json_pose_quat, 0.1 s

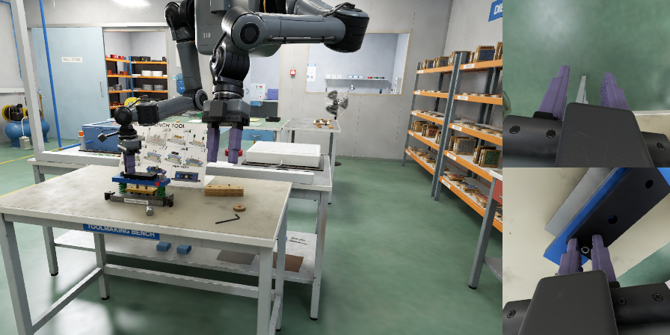R 321 -271 121, 1 0 -100, 32 95 1, 17. L 546 337 301, 29 11 -95, 11 -99 -8, 42. Base. Camera 1094 741 463, -83 -50 -26, -52 85 2
{"right": {"position": [0.321, -0.271, 0.121], "rotation": [0.006, 0.162, 0.987, 0.003], "gripper": 0.017}, "left": {"position": [0.546, 0.337, 0.301], "rotation": [0.047, -0.986, -0.050, -0.152], "gripper": 0.042}, "base": [0.000, 0.000, 0.000]}

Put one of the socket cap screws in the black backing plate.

{"right": {"position": [0.321, -0.271, 0.122], "rotation": [0.005, -0.086, 0.996, 0.004]}}
